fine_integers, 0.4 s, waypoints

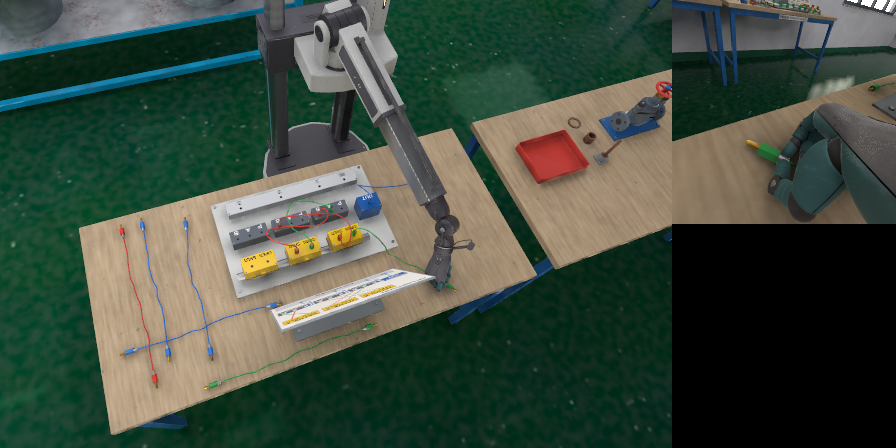R 924 100 795, 36 27 -89, 60 -80 0, 0, tips 18 38 103, 19 56 103, 7 35 83, -8 31 75, -17 31 67. Base. Camera 1194 -564 2276, -38 23 -90, 36 93 9
92359,10017,79520,-27730,-9276,-6570,0,1849,3765,10277,1929,5570,10275,656,3467,8346,-829,3062,7523,-1740,3124,6705,0,0,0

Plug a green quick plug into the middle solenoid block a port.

92351,9900,81066,-27732,-9279,-6574,13,1848,4116,10179,2030,5130,10077,661,3258,7713,-816,2909,6918,-1594,2996,6174,5,11,0
